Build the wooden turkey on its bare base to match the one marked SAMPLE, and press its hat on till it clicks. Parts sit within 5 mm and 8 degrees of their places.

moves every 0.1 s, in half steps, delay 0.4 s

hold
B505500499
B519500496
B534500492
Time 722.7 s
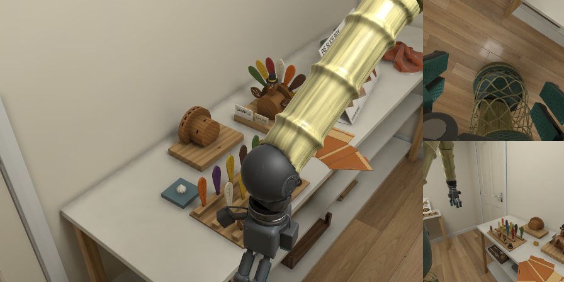C537 R513670378500600499548501588112e592545440

B541500490
B540500490
B531500492
B516500495
hold
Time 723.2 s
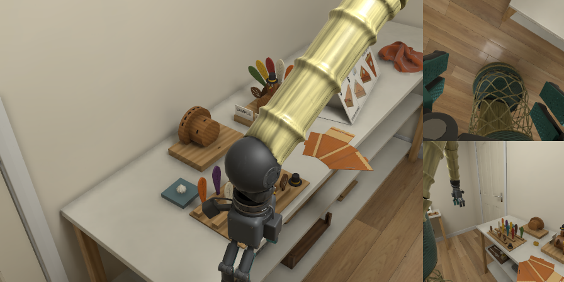C537 R502671387500600499550501587112e583545447

hold
hold
hold
hold
hold
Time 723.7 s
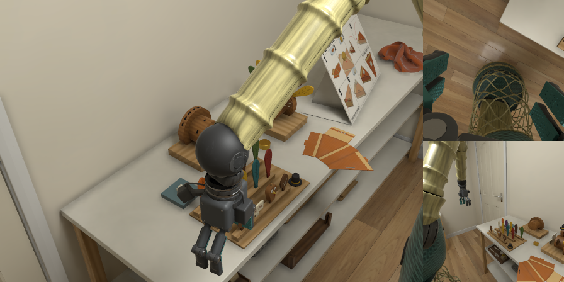C537 R496670392500600499551501586112e577545452

hold
R500510500e500510500
R500526500e500526500
R500540500e500540500
R500550500e497544497
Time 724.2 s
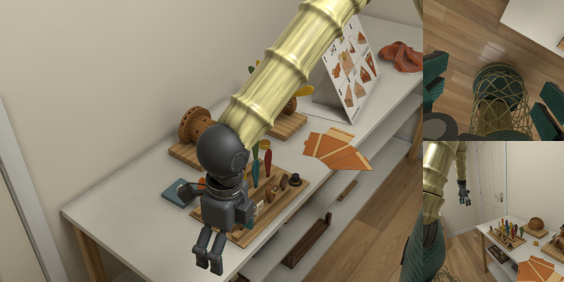C537 R496670393500600499551501586112e577545452

R500554500e494546497
R500548500e497544500
R500540500e500542500
R500538500e503540500
R500532500e506540503
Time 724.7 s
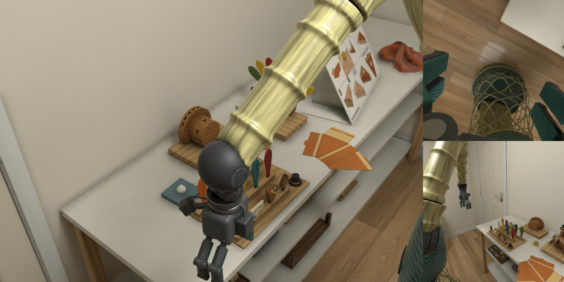C537 R496681392500600499551501586112e576555451

R500518500e506528503
hold
hold
hold
hold
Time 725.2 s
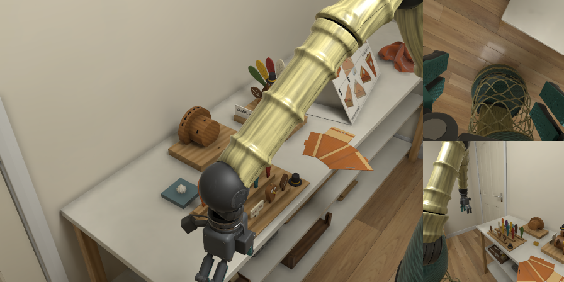C537 R496691393500600499551500586112e577566451

R500494511504510501460
R502488524511522502460
R503486544520538502460
R505490562526550505460e529478437
R504496575528558505465e514490467
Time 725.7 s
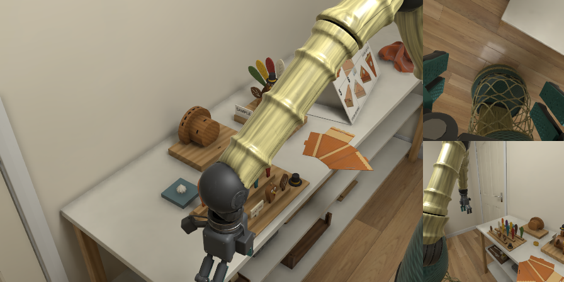C537 R495690394500600500553500585107e578565450

R504504583531562505500e495502490
R506510585531562505500e483508501
R506514582533562506500e472514509
R506520585533562506500e466518501
R506526588533562506500e462522497
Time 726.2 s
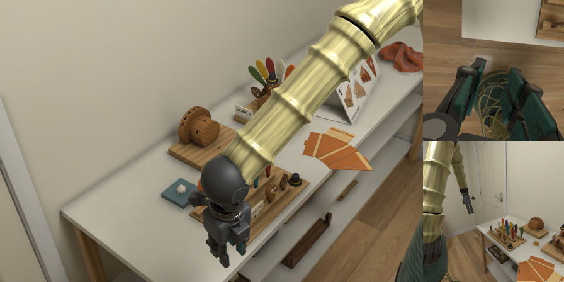C537 R497688411502597523585486550032e583561440

R506530585533562503500e455528502
R507534583533562503500e448532498
R507540583531562505500e450530475
R508544579533560506500e446534464
R509546569530554503500e443540493
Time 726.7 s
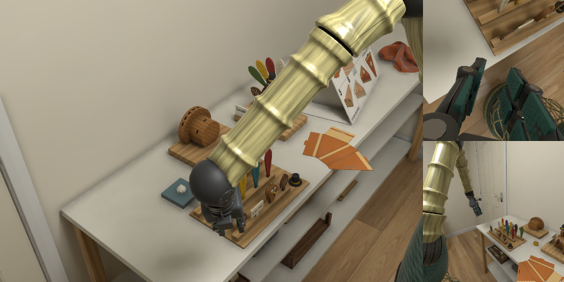C537 R498694433518588544598484491032e574566442

R506544558524544503500e448540512
R507538542517530502500e462532511
R509526522510516501500e477522516
R504512507504508501500e489510517
R502506504e496504510
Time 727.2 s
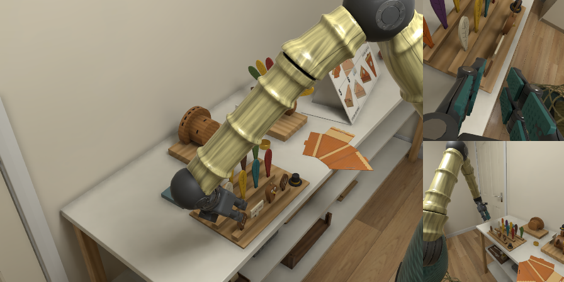C537 R500705453540576551580497441032e560575440

hold
hold
R503508500
R506522503
R512532508499500501500
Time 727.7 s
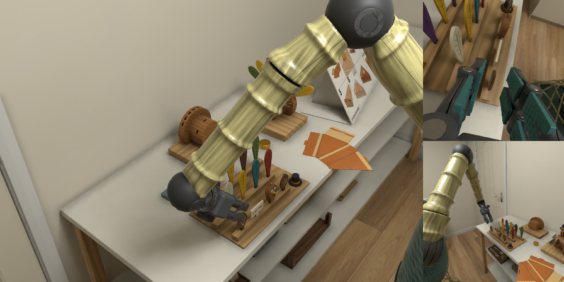C537 R501709456544574550575500434032e557578443

R517536514e491510516
R522536520
R519534521499500499500
R513522515
R509512508
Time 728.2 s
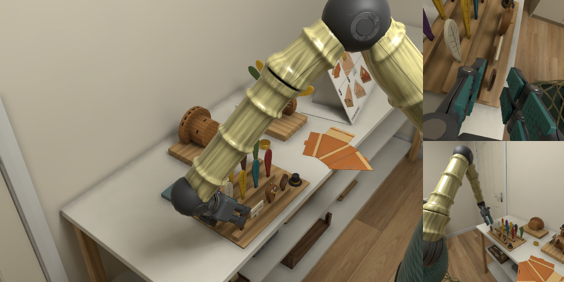C537 R504715457544575550575500434032e555580444

R504506504
hold
hold
R500500500500500500487
hold
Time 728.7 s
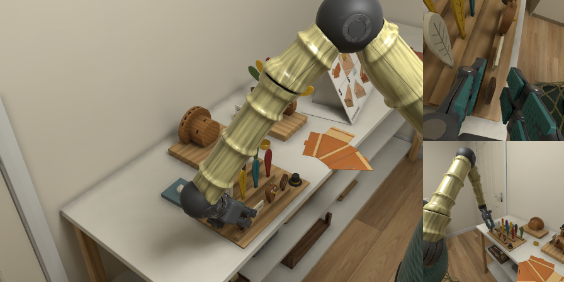C537 R507721461544575550575499434032e554582445

hold
hold
hold
hold
R500500500500500500481
hold
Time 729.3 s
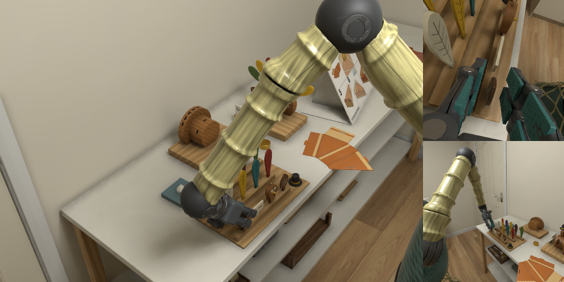C537 R507721461544575550575499434019e554582445

hold
hold
hold
hold
R501482499
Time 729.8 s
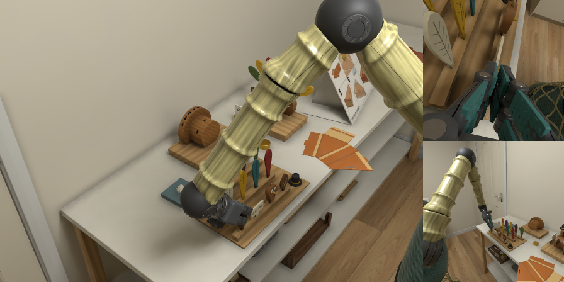C537 R507721461544575550575499434004e553582445

R500460500e524478503
R501432501e541466508
R500414506499502501500e554458512
R501404517496502504500e566452520
R501402531495500506500e572454534
R502410551490500507500e575460554
R501424566488500510500e574468567
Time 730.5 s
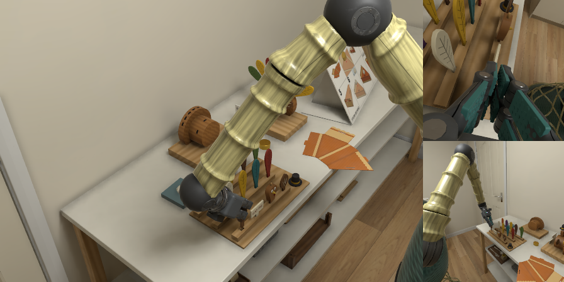C537 R507710462544575549575499434004e562575447

R501440583485500513500e574478580
R502452592484500515500e571488588
R501466599484500515500e567498592
R501478602482500516500e561506596
R501490605482500516500e559514596
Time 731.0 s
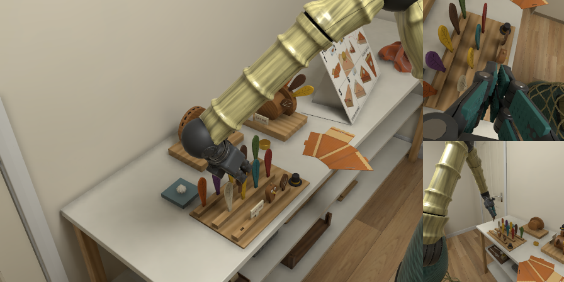C537 R507687474537583542575500434004e582565462

R501496605482500516500e556522596
R501504605482500516500e554530594
R501508605482500516500e551536592
R501512605485500516500e550542590
R499516603484500518500e546546589
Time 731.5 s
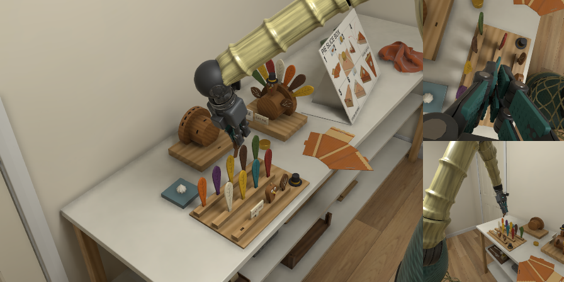C537 R507680501525593527575499434004e599567488

R498522602482500516500e543552583
R499524603482500516500e541558582
R501530602484500518500e538562579
R499532600484500518500e535564577
R499534598484500515500e528570573
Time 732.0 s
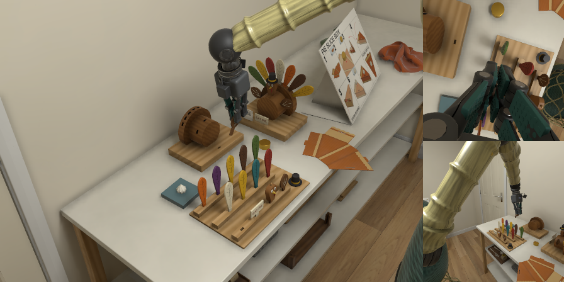C537 R506683529510599511575499434004e611579513

R496536598484500515500e525574567
R498540596484500518500e522576561
R496542595482500519500e519578559
R496546589482500516500e512580555
R493546581484500515500e503578547
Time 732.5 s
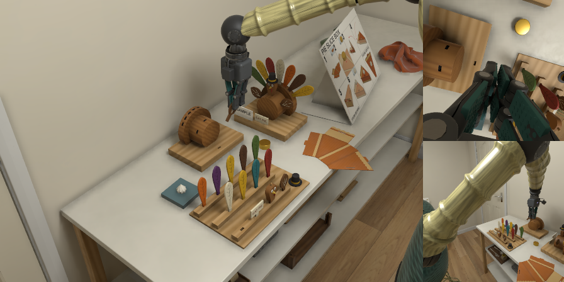C537 R506691557496600494575499434004e620598533

R491544563486502515500
R489536541489502512500
R486524515495500509500
R486514495
R493504490
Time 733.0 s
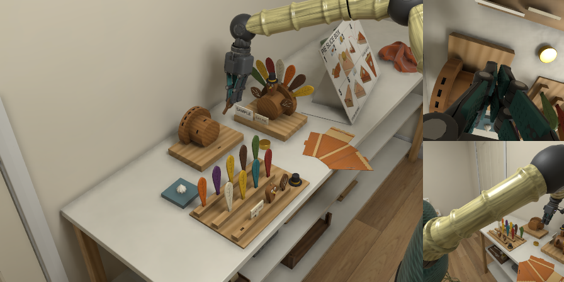C537 R505703581482596478575499434004e621618546

hold
hold
R499500499
hold
hold
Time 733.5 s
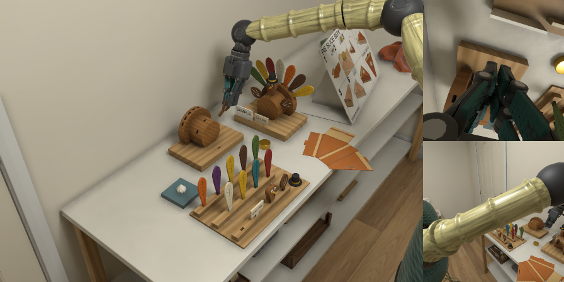C537 R502708584477594474575500434004e620622548

R500498497
hold
R499498499
hold
hold
R500498497
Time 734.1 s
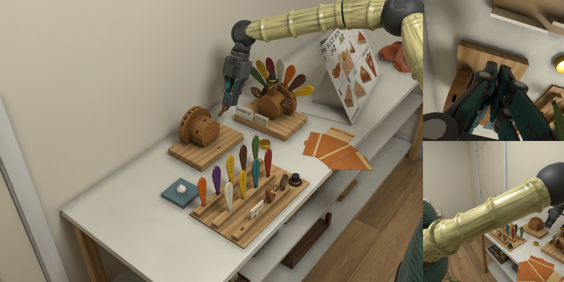C537 R502708584477594474575500434004e620622548

R497496497
R493496496499500499500
R490496493
R490498493
R493500493
R494502492
R493504490
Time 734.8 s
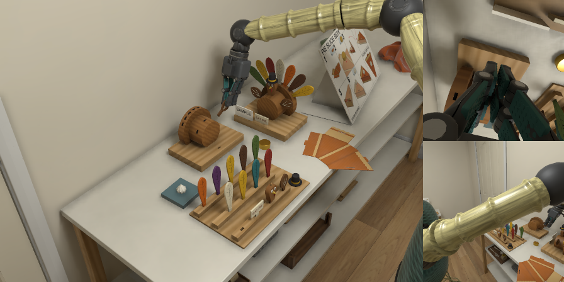C537 R501708583478594473575499434004e618622547

R493504490
R493504490
R494504492
R494504492
R493504490
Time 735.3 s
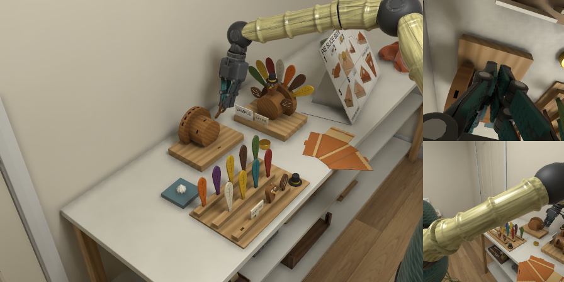C537 R499709581478594473575499434004e616622547

R493504490
R493504490
R493504490
R493506490e497506503
R493504490
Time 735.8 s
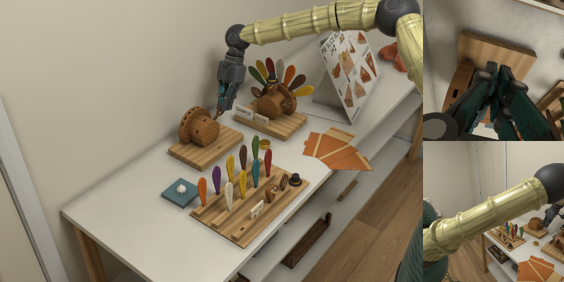C537 R497710579478594474575499434004e615622546

R494504492
R493504490
R493504490
R494504492
R496504493
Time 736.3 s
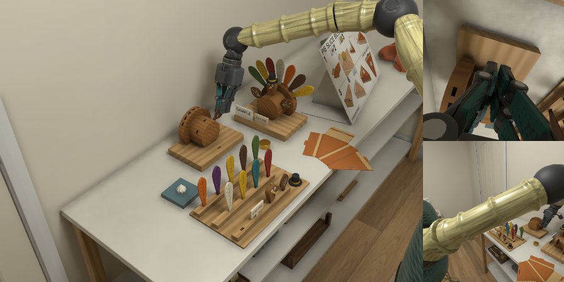C537 R495711577478594473575499434004e614622547

hold
hold
R500498500
hold
hold
hold
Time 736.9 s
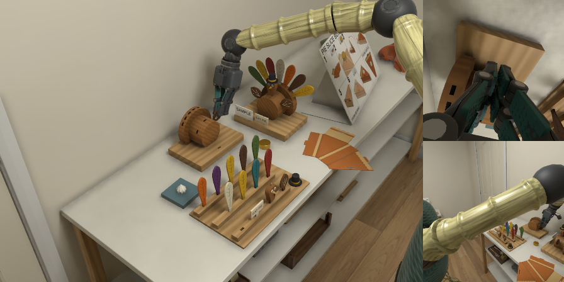C537 R494712576477594474575499434004e613622546

R500500497500500500510
hold
hold
hold
R501492501
R503476506
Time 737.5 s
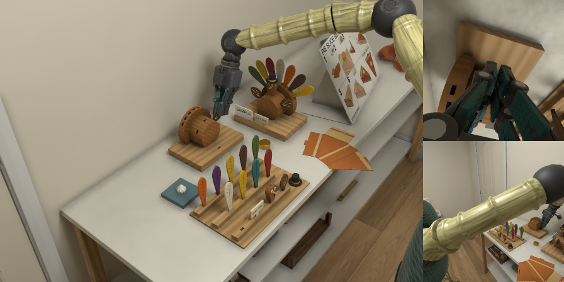C537 R494712576478594473575499434016e613622546

R509454511
R516430518
R523416513e528474493
R531418496504500498500e539466490
R540432469507500496500e548454484
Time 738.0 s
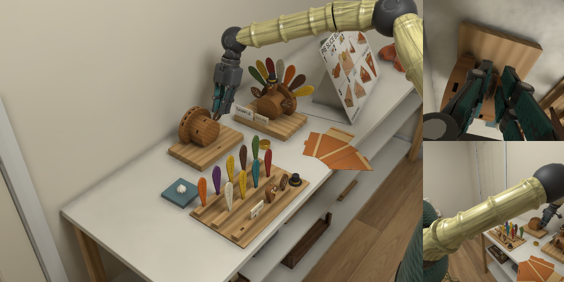C537 R495708577478594473575499434016e614620546

R549448436507500493500e557444477
R554464413508500491500e560442474
R555480403508498491500e557446471
R552490401508498491500e550450470
R549498398508500491500e543454469
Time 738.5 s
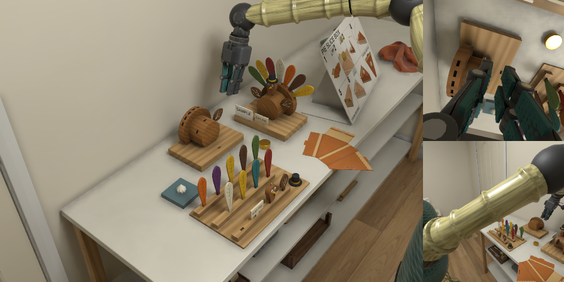C537 R504689573480595477575500434016e626610542

R547504396508500491515e536454468
R547508396507500490500e529456466
R547512396507500490500e523456464
R546518398508500491500e517458461
R546522398508500491500e510458460
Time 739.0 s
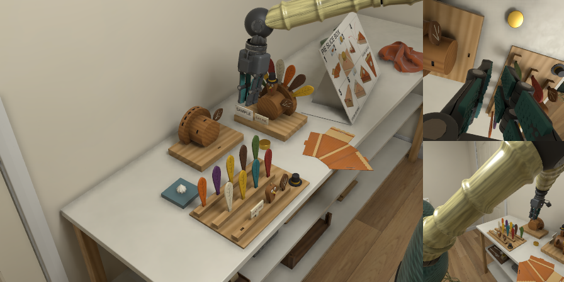C537 R518687547486598485575501434021e640596534

R545526399508500491500e501458460
R542534402508500491500e492458459
R539544408507500493500e480462460
R535552418505500491500e470468464
R529558437504500493500e461480474
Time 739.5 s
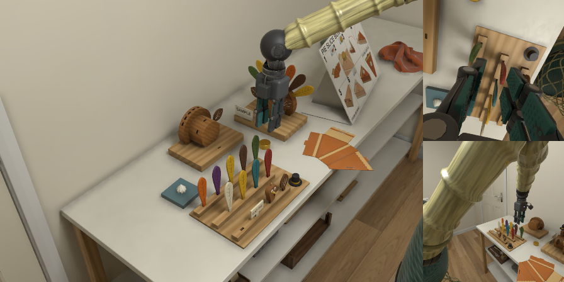C537 R531692519494600493575500434031e644584523

R517558458e460490487
R508546480501500499500e469500498
R503528494e482504502
R501514499e492504503
Re499502501
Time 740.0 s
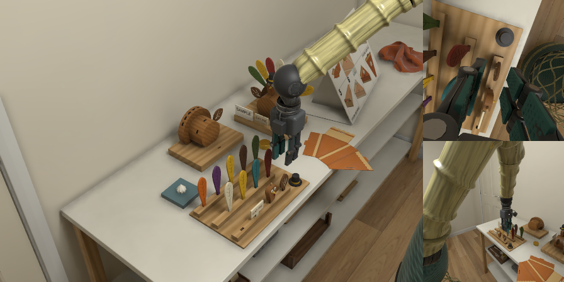C537 R539706501500600499575499434031e635577515

hold
hold
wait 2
R501500499
hold
hold
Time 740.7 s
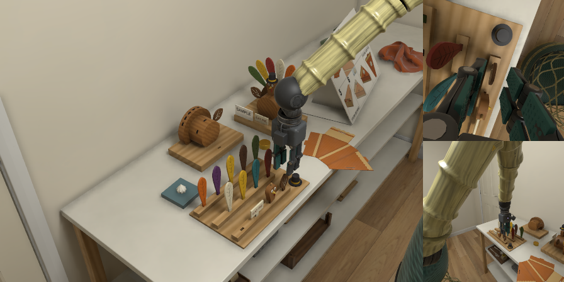C537 R540710500500600499575500434031e633577515

hold
R500512500500498500500
R500528500
R500540500
R500544500499500501500e472514512
R500538500e476514514
R500526500e482508508
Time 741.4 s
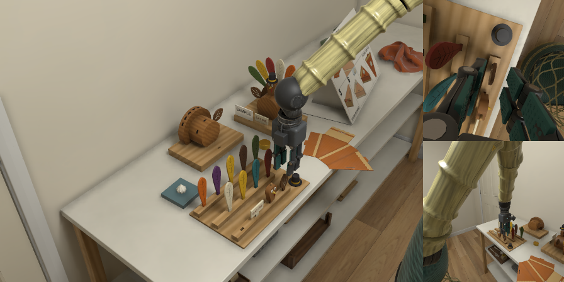C537 R540712500500600499575500434031e631578515

R500512497e490504502
R500502497500500500500
hold
R500498500500500500487
hold
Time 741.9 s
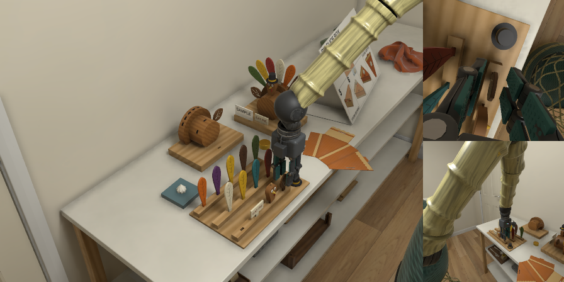C537 R540721500500600499575499434031e625580517

hold
R500500500
R500500500500500500482
hold
hold
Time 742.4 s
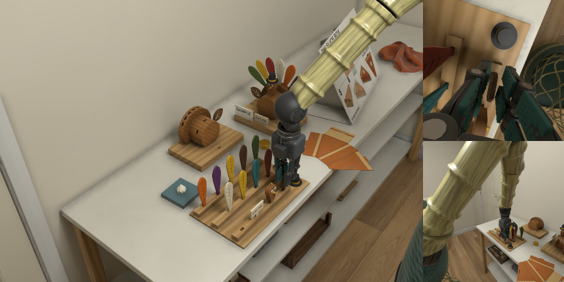C537 R540721500500600499575499434018e625580517

hold
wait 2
R499482499
R499462499
R500434500e545486490
R499416501501500499500e553486490
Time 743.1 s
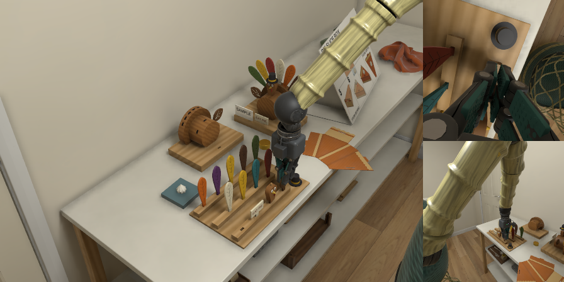C537 R540721500500600499575499434004e625580517

R490402505504500496500e542480479
R479400508507500493500e519474468
R462404514512500487500e486468457
R448414523516500485500e450466448
R430430531521500481500e414468442
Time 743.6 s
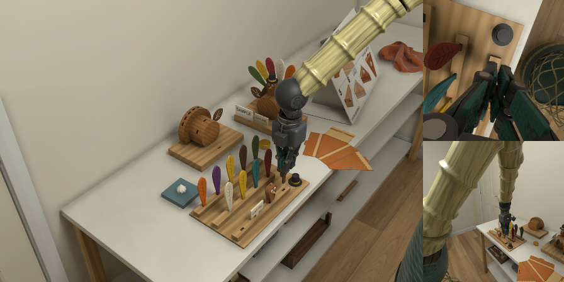C537 R540706500500600499575500434004e636576514

R418446535523500478500e386474437
R407468539527500476500e365488437
R404486542530500476500e356502437
R404502542530500476500e352516441
R404512542529500478500e352530444
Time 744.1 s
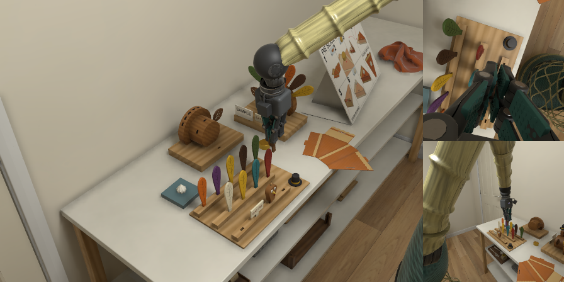C537 R527683506513598513575499434004e622568500

R402522543529498478500e354542448
R407530544528498479500e360556451
R411538543528498479500e364568455
R411542543528498479500e368582459
R412548541529498478500e371592462
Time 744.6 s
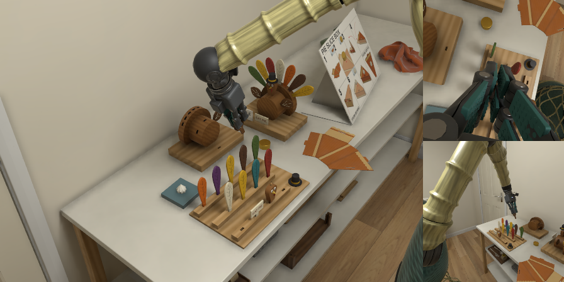C537 R501682517533587536575499434004e583574486

R417552543526498478500e380602467
R422558542526498478500e389612470
R429560541526498481500e403616475
R445556539523498484500
R463548534518498487500
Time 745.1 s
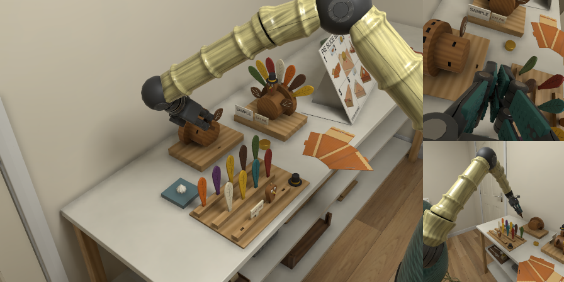C537 R478692529549568554575499434004e550596477

R487534526511498491500
R502522518
R506510511503498500500
hold
hold
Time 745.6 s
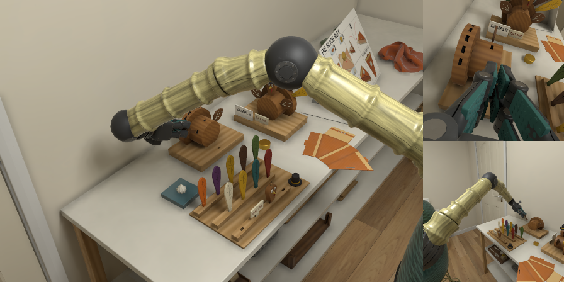C537 R463706539558550564575499433004e532620473

hold
hold
R503500503
R504502507
R506504508
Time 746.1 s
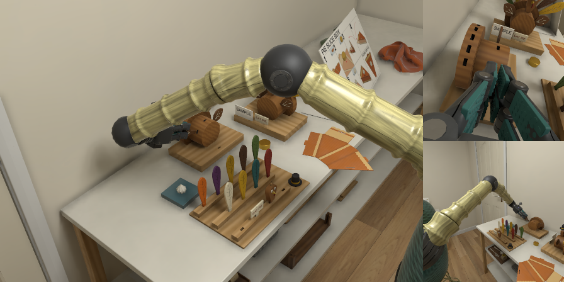C537 R464708541558548566575500434004e531621473

R507504507
R507504507
R507504507
R506506508
R506504508
R507504507
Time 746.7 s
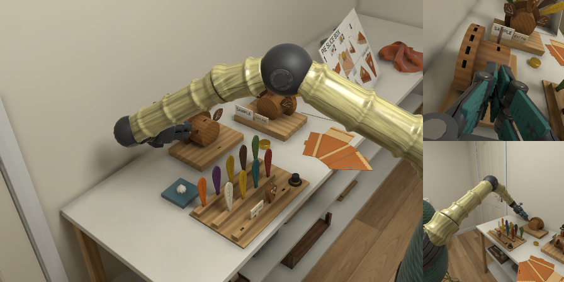C537 R465709542558548566575500434004e532621475

R507504507e503500511
R506504508
R507506510
R509506508
R507504507
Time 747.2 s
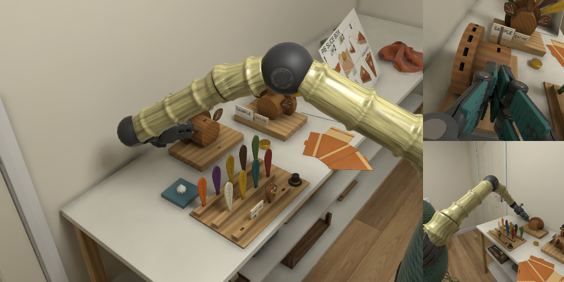C537 R467710545558548566575500434004e533621476

R504502504
hold
hold
R500500500
hold
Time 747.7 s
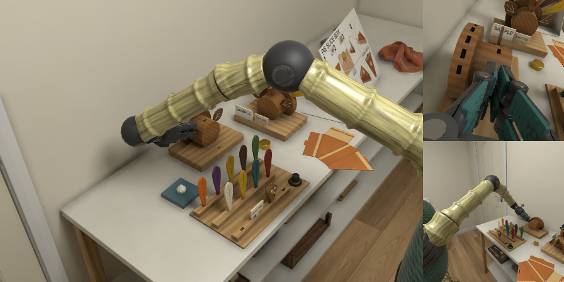C537 R469711546558548566575500434004e533620477

hold
hold
R501500501500500500510
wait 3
R497496494
R487488485
R475478471
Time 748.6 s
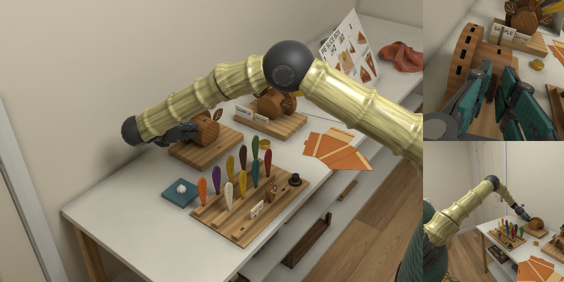C537 R469712547558548566575500434016e533620477

R460466455
R455458439499500501500e489498468
R465454426495500506500e502478472
R489454421486500512500e522446479
R520454417479500516500e548412490
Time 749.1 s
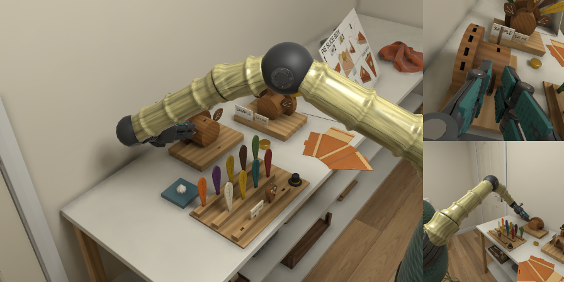C537 R464707541558548566575500434016e531621473

R545456419475502521500e572392502
R561462423473502524500e588388514
R568466427471502525500e598394523
R572470428470502524500e606402530
R578474431470502524515e610414537
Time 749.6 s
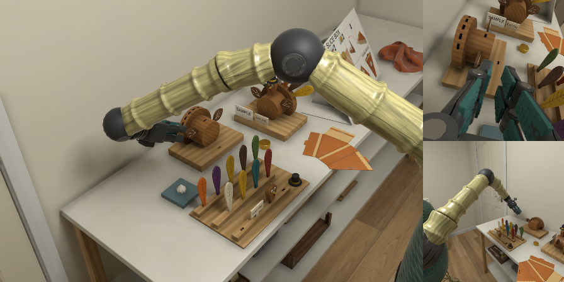C537 R464696520551563559576500434016e540604469

R583480432470502524500e616422543
R584486433470502524500e618434547
R584492433470502524500e619446551
R585502435470500524500e619458557
R586512438470500524500e617472560
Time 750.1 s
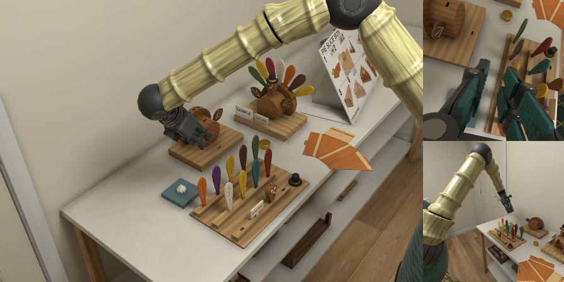C537 R483688501535585540575500434031e568579476

R583526441470502524500e608484563
R577544444471502522500e593498565
R568562451474500519500e569510561
R552578461478500515500e533520553
R534588472483500512500e503524541
